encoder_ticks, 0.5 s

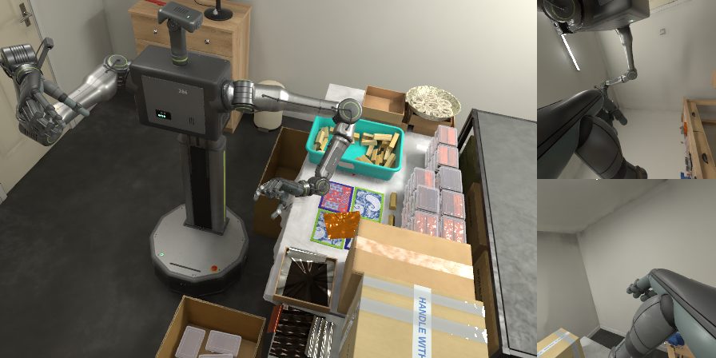R joints 88 23 85 58 -84 55, 707 5 1661, 8 84 -54, 91 16 38, 114, tips 18 -13 147, 25 124 148, 5 125 149, -15 125 145, -33 123 122. L joints -42 78 115 21 55 -17, 383 456 1135, 91 -36 -20, 18 79 -58, 56, tips 18 -1 148, 18 -99 149, 7 -52 88, -12 -48 79, -26 -46 71. Torso joints 849. Camera 1434 669 2360, -69 -14 -71, -26 96 7
3047,2309,3020,2713,1089,2669,114,18,-13,147,25,124,148,5,125,149,-15,125,145,-33,123,122,1575,2938,3361,2291,2672,1858,56,18,-1,148,18,-99,149,7,-52,88,-12,-48,79,-26,-46,71,849

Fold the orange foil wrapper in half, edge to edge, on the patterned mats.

3047,2309,3018,2712,1090,2668,114,18,-13,147,25,124,148,5,125,149,-15,125,145,-33,123,122,1401,2851,3317,2398,2700,1856,29,18,-21,148,18,-78,149,7,-51,89,-12,-48,80,-25,-46,71,849
